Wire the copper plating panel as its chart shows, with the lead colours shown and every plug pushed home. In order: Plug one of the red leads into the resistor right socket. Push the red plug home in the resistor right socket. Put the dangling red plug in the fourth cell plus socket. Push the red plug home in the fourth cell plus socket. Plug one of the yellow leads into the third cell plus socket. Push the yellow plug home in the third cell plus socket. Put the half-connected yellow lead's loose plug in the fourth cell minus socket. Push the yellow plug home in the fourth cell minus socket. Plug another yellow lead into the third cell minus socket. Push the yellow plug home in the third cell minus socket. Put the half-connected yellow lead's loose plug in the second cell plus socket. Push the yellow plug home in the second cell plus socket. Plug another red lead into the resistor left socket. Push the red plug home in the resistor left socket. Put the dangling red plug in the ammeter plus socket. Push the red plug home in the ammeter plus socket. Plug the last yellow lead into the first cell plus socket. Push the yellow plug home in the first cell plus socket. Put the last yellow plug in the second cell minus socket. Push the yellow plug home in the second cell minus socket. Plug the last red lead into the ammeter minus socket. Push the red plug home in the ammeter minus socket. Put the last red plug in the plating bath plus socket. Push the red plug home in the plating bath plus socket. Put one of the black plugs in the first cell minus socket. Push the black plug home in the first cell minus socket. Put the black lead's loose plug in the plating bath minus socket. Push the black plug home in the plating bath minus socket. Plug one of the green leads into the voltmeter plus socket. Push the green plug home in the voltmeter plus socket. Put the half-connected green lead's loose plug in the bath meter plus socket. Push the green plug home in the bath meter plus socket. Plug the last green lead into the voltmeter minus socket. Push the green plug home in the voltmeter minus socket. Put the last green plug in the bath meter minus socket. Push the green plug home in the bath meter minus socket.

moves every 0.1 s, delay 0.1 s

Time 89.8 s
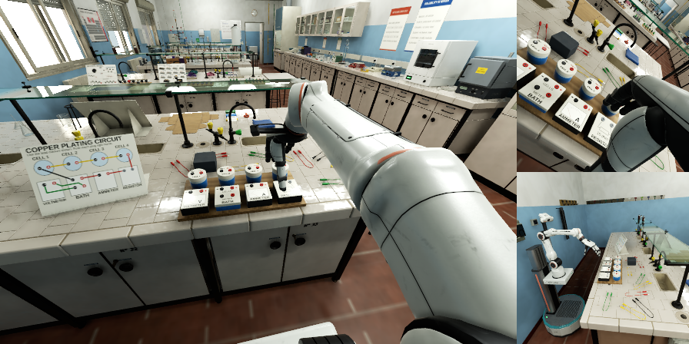C536 R512600386500600500481500598136t521485675i530648677m506649678r482650673l460647646e533542251

hold
R501497500
R501490500e500491500
R500482499e500482500
R500476499e500478500
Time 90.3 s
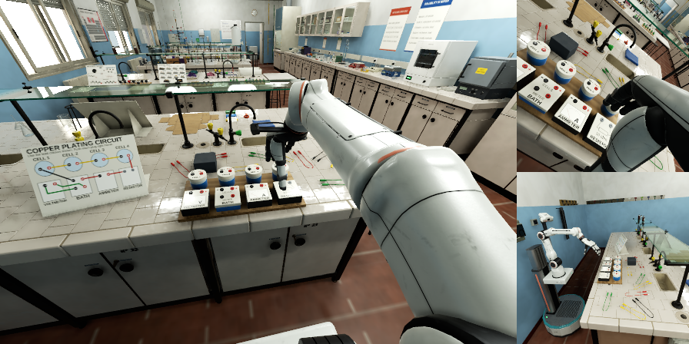C536 R512600386500600500481500598136t521485675i530648677m506649678r482650673l460647646e533542251

R501477499e500479500
R501481500e500479500
R500488500e500484500
hold
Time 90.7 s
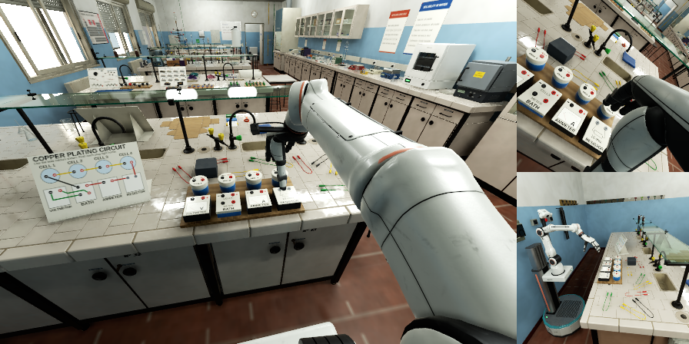C536 R512600386500600500481500598136t521485675i530648677m506649678r482650673l460647646e533542251

hold
hold
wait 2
Rm500499500
Ri498500500m500483501r500491501l500499501
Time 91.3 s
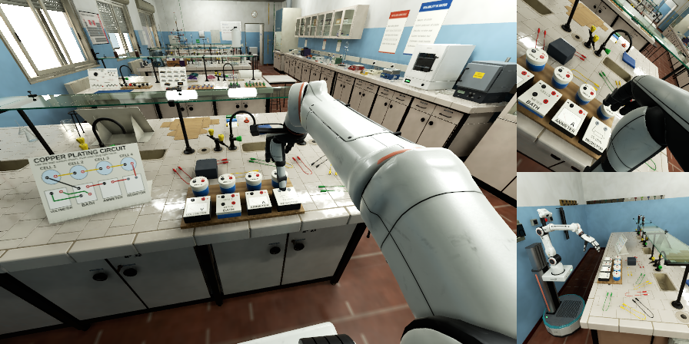C536 R512600386500600500481500598136t521485675i530648677m506649678r482650673l460647646e533542251

Ri495500500m501438481r500454496l502475509
Ri493500499m502420447r502415462l507431500
Ri494500499m503442437r503427433l510414462
Rm502478457r503464432l506444435
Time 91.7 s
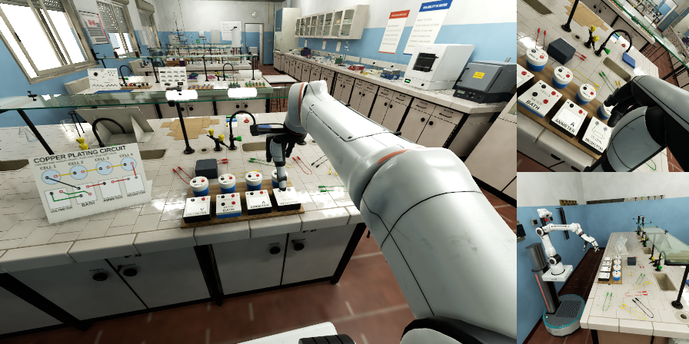C536 R512600385500600499481500598104t521484675i524648676m507571639r484575649l465591652e533542251

Rm501495483r501493463l502483448
R501500500m500499492r501499488l500500475
Rm500500494r500500497l501500493
Rr500500498l501500497
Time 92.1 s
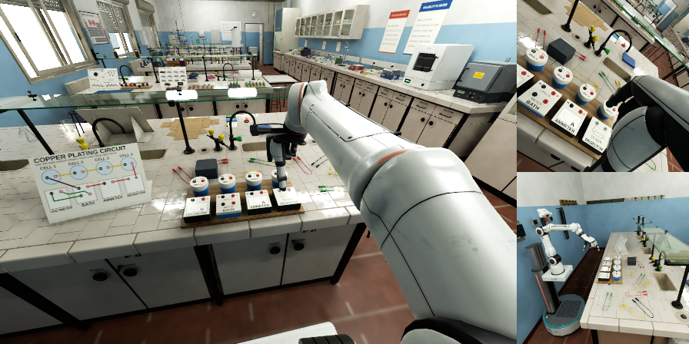C536 R512600386500600500481500598099t521484675i522648676m509561607r486557595l469555587e533542251

Rl501501498
Rr500500499
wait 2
B501501500
B507505500
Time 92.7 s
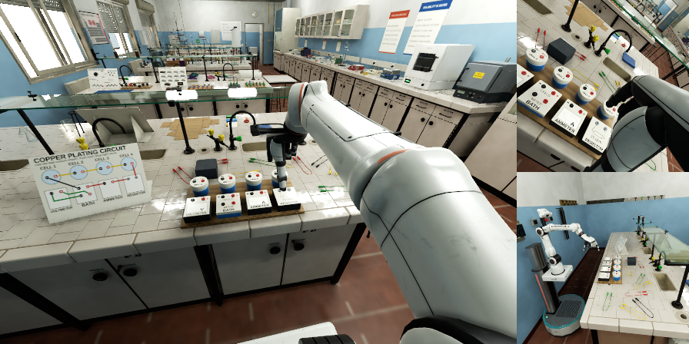C536 R512600386500600500481500598099t521484675i522648676m509561606r486557594l470556585e533542251

B515511500
B524518499
B532524499
B540529499
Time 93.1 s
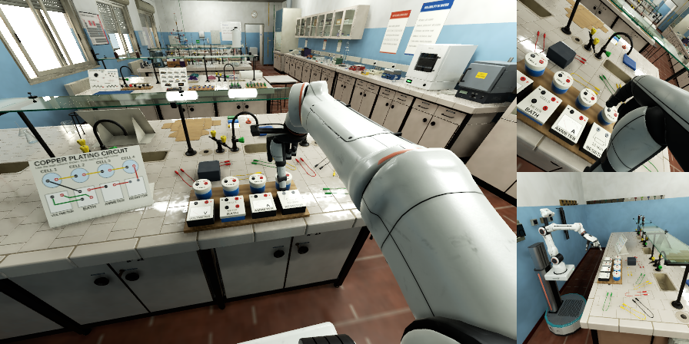C536 R512600386500600500481500598099t521484675i522648676m509561606r486557594l470556585e535542249

B545533499
B549536498
B551538498
B552538499
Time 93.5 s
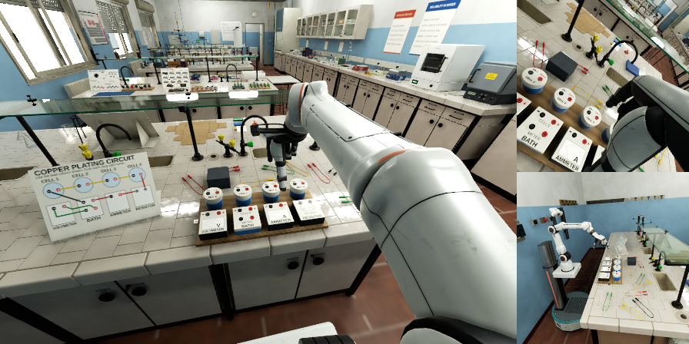C536 R512600386500600500481500598099t521484675i522648676m509561606r486557594l470556585e536542249

B552538499
B550536499
B547534499
B541531499
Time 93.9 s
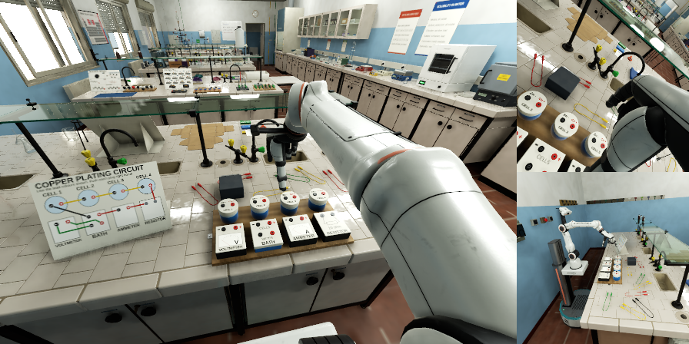C536 R513600386500600499481501598099t521484675i522648676m509561606r486557594l470556585e533542251

B535526499
B528520499
B519514499
B510507499
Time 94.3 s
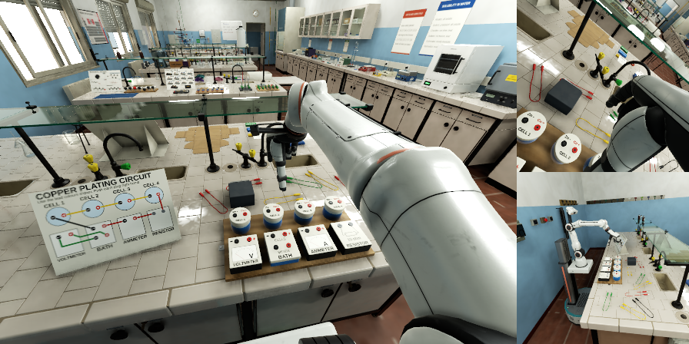C536 R513600385500600499481501598099t521484675i522648676m509561606r486557594l470556585e534542250

hold
hold
hold
hold
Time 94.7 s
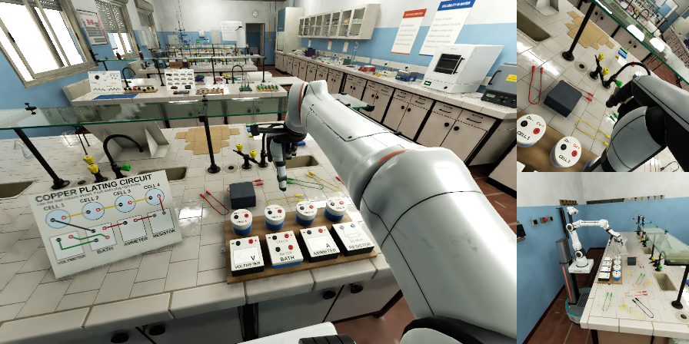C536 R512600386500600500481500598099t521484675i522648676m509561606r486557594l470556585e533542251

hold
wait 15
R510506508501504501500t500501500i500495501
R521513516502508501500t500506501i500486502
R530519523502510502500t500511502i500482502
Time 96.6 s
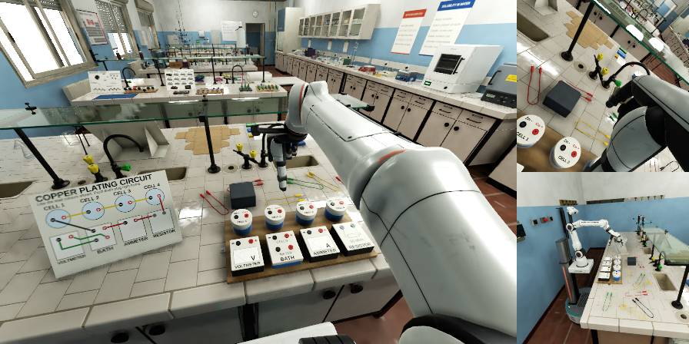C536 R515602388499600500485499599096t522485675i522644677m509561606r486557594l470556585e533542253

R536522528503513502500t500515501i500485501
R543527532504515502500t500513500i500488500
R546529535505517502500t500510500i500489500
R548529535505518502500t500510500i500489500
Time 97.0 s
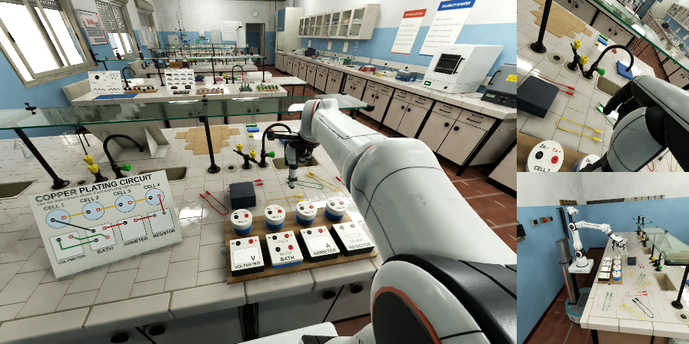C536 R534614403495600505508495600067t522504677i522622678m509561606r486557594l470556585e531541264

R549530536506518502500t500511500i500488494
R548529535506517502500t500510500i500488488
R546529534506517502500t500509499i502488480
R545528533505517501500t500509495i502490485
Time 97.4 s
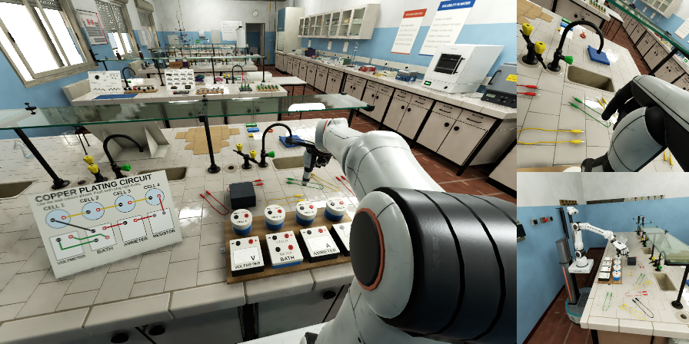C536 R552626417493599511531491595047t522515677i522606668m509561606r486557594l470556585e534542280

R544527532505517501500t500510488i502490492
R543526532505516501500t501510483i501490498
R541526531505516501500t500507485i501489500
R541525530506516501500t501509490i500495500
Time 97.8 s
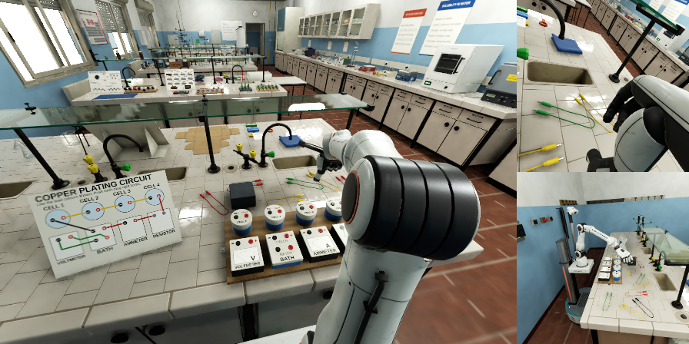C536 R570638432492598518553489584026t523529661i524592656m509561606r486557594l470556585e539546297

R541525531506516501500t501510495i500496500
R541524531505515501500t502509498m500501500
R543525532505516501500t501506500
R545526534505517501500
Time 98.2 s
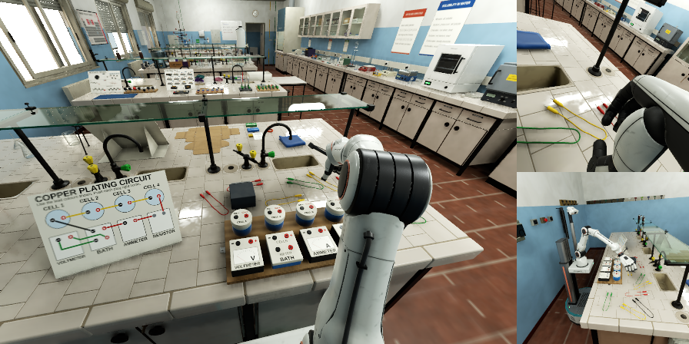C536 R588650446493597525571487569013t524540655i525588657m509561605r486557594l470556585e546555314

R545527535505517501500t500503500i500499500
R544525534506517500500t500503500
R542523532506516500500t500504500
R535519526505514500500t500500499i500498499
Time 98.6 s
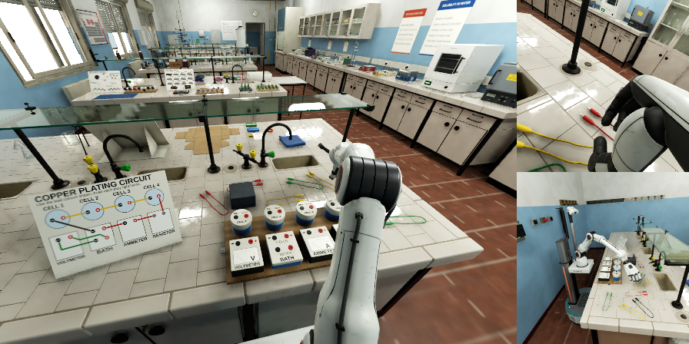C536 R609664463497595532587487547009t524544655i525588657m509562605r486557594l470556585e553572331

R527516520504511500500t501503498i501494498m500500498r500501498l500500498
R520512515503509499500t500500499i500499499m500500501r500501500l500500499
R515509511503507499500t500504499i500497499m500500499r500500498l500500498
R508504506t500501501i500502501m500500501r500500501l500500501
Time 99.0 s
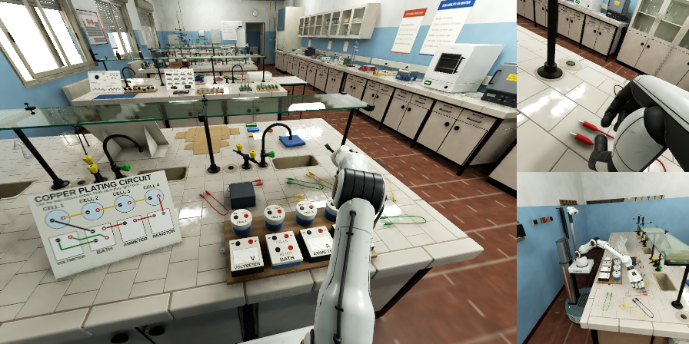C536 R619671471500593535593487534006t524546654i525585656m509562605r486558593l470556584e557584339

hold
R499497500
hold
R498500500l501500500
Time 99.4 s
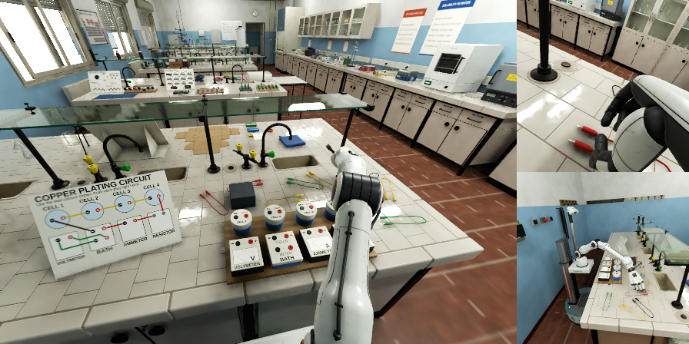C536 R620671471501593536593486533005t525547654i526586657m509562605r486557594l469556585e557585339

R495506503500501500500
R491513506
R490516506501501500500
R491514504
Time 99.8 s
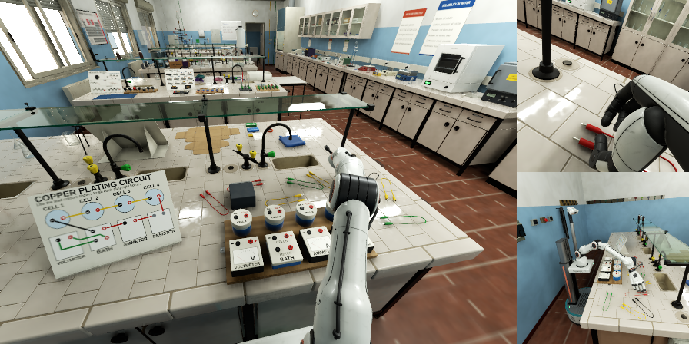C536 R617675473501593536594486533005t525547654i526586657m509562605r486558594l470556585e556589342

R493509503
R495507502
R497503501
hold
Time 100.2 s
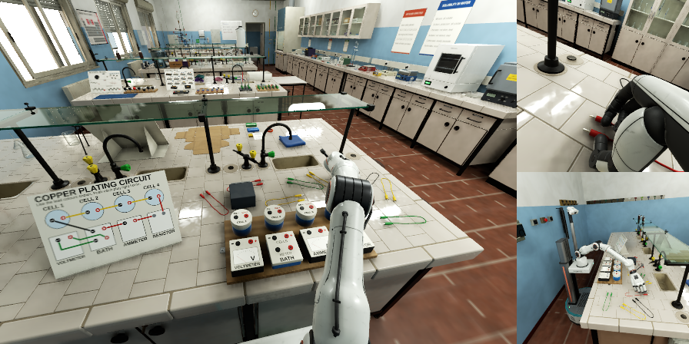C536 R615680475501593537594486532005t525547655i526586657m509562605r486558594l470556585e555591343

hold
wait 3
R500498498
R500497498
R499497498
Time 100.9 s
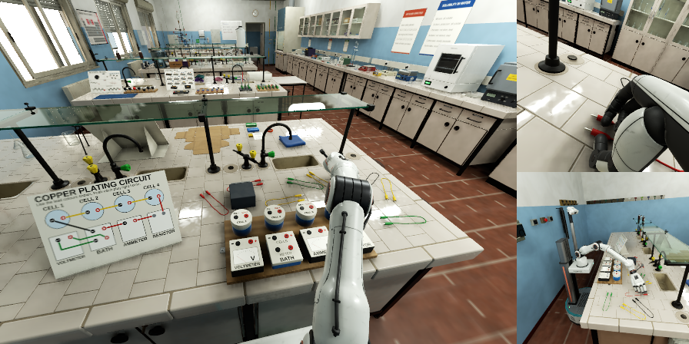C536 R615680475501593537594486532005t525547655i526586657m509562605r486558594l470556585e555590343

hold
hold
hold
R500500499
R500501499
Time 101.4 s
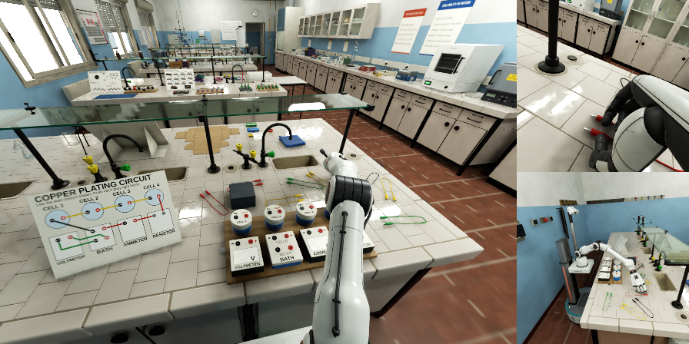C536 R615680475501593537594486532005t525547655i526586657m509562605r486558594l470556585e555590343

R500502499
R499502499
R499502499
R499502499
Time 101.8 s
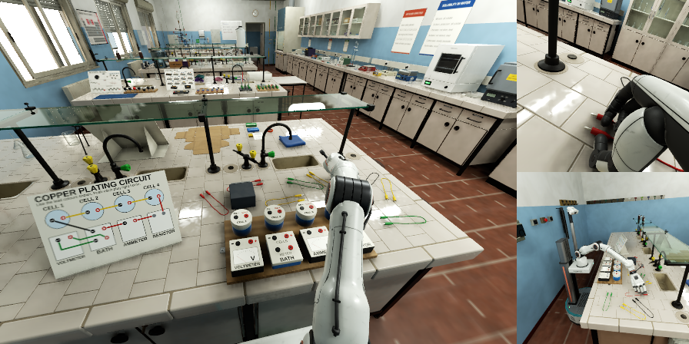C536 R615681475501593537594486532005t525547655i526586657m509562605r486558594l470556585e555591343

R499502499
R500502499
R500503498
R499499499
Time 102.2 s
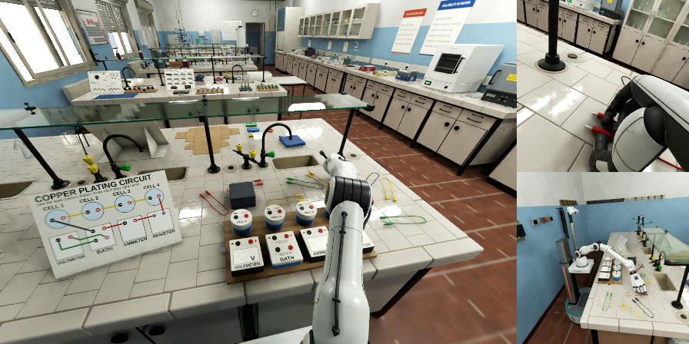C536 R615682475501593537594486532005t525547654i526586657m509562605r486558594l470556585e555591343

R499498499t499499501
hold
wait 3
Rt500504500i500496500
Rt500505500i500495500
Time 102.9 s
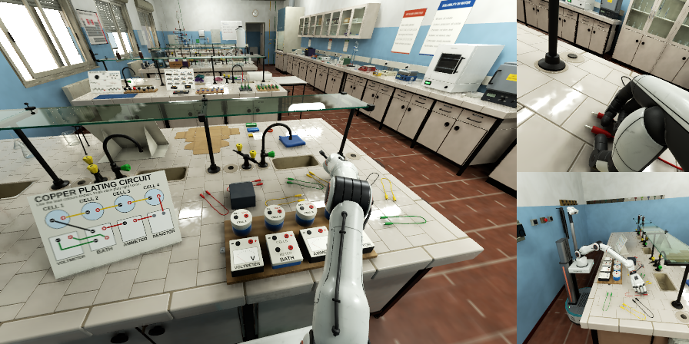C536 R614682475501593537594486532004t525548655i526585657m509562605r486558594l470556585e555591343

R500499499i500495500
Rt500503500i501495500
Rt500503500i501495500
Rt500503500i501495500
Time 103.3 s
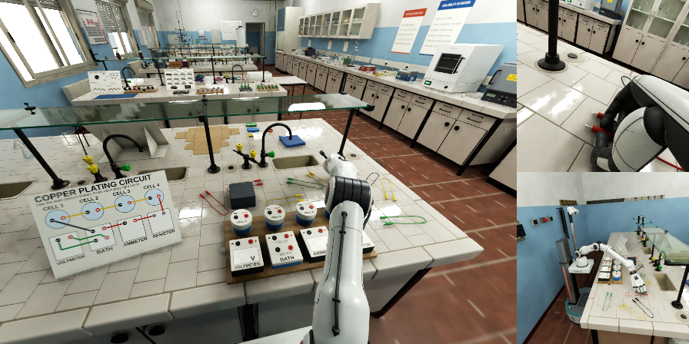C536 R615682475501593537594486532000t525553655i526579657m509561605r486558594l470556585e555591343

Rt500500499i500499499
Rt500503497i500496497m500500498r500500498l500500498
R499500499t500504497m500500496r500500496l500500496
Rt501506498i501494498m500500495r500500496
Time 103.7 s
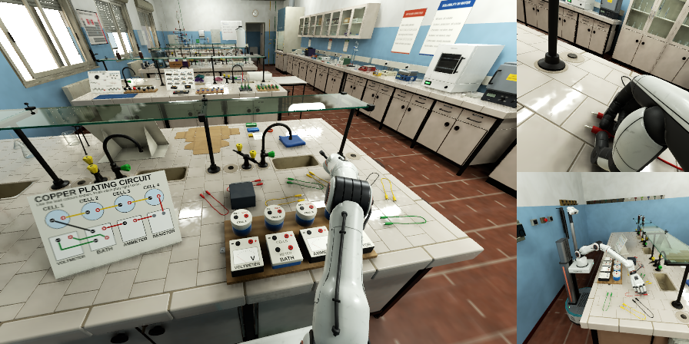C536 R615682475501593537594486532000t524552654i526578657m509562602r486557591l470556582e555591343

R500500498t501507498m500500495r500500496l501501496
Rt501505498i501496498m500500495r500500496l501501496
Rm500500496r500501496
Rt501506497i501495497m500500496r500501496l501501497
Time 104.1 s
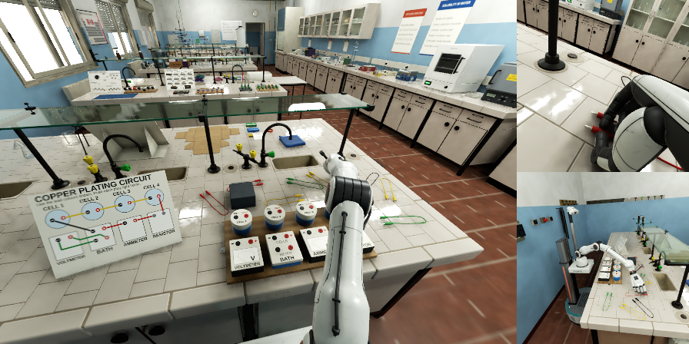C536 R615682475501593537594486532000t525553654i526578657m509562596r486558586l470557577e555591343

Ri501494497m500500496r500501496l500501497
Rt501508496i501493496m500500496r499501496l500501497
Ri501492496m500501496r499501497l500501497
Rt501509496r499501497l500501498
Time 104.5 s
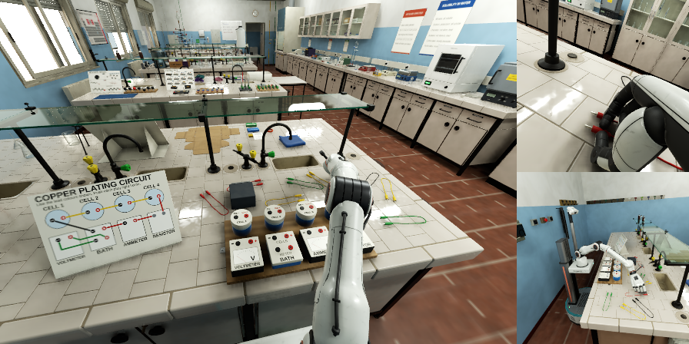C536 R615682475501593537594486532000t525553654i526578657m509562591r486559581l469558574e555591343

R499500499i502491496m500502498r500502498
hold
Rr500502499
hold
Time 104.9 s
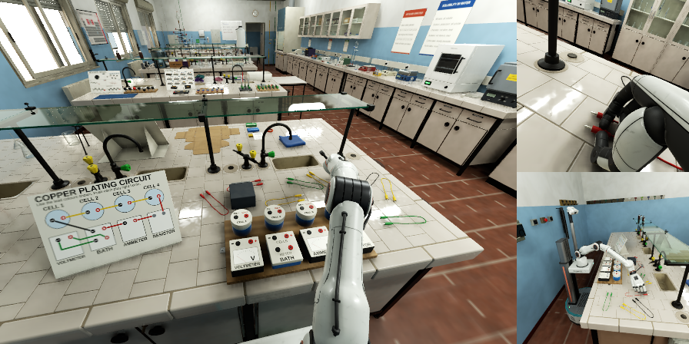C536 R615682475501593537594486532000t525553655i527578657m509564589r486560580l469559573e555591343

R499497499
R499492499500500499500
R500484500500499498500t500507496i500493496
R500473500499497497500t500505498i500496498l500501499
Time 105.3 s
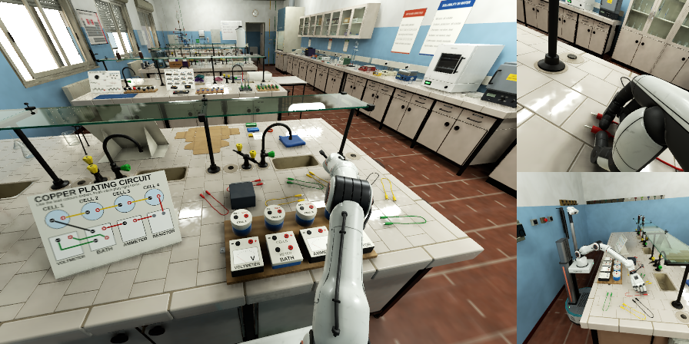C536 R615679475502593537593485533000t525553655i526578657m509564589r486561579l469559573e555590343

R499461499498496496500t500504498
R498449499496493494500l501500500
R497441499494489491500m500500501r500500501l501499501
R497439499494488490500
